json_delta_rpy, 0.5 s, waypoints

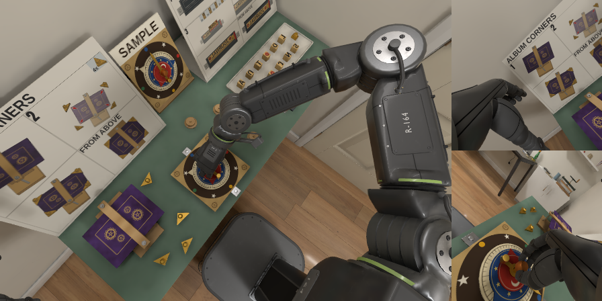R 417 -155 55, 0 0 -100, -6 100 0, 11, tips 12 27 104, 20 51 105, 4 50 105, -9 36 47, -18 35 42. L 524 222 256, 0 0 -100, -100 0 0, 81, tips 13 10 103, 18 -89 104, 3 -90 105, -11 -90 102, -24 -88 86. Base. Camera 347 -50 685, 11 -26 -96, -78 -62 8

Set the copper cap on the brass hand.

{"right": {"position": {"x": 0.3, "y": 2.6, "z": -6.1}, "grip": 0.00, "thumb": {"thumb_x": 1.4, "thumb_y": 14.4, "thumb_z": -4.8}, "index": {"index_x": -1.5, "index_y": -7.7, "index_z": -2.1}, "middle": {"middle_x": 0.0, "middle_y": -7.3, "middle_z": -3.0}, "ring": {"ring_x": 0.3, "ring_y": -0.2, "ring_z": 0.2}, "little": {"little_x": 0.3, "little_y": 0.0, "little_z": 0.0}}, "left": {"position": {"x": -0.2, "y": 0.0, "z": 0.0}, "rotation": {"roll": 0.0, "pitch": -0.1, "yaw": 0.0}}, "base": {"forward": -0.1, "left": 0.1, "turn_left": 0.0}}
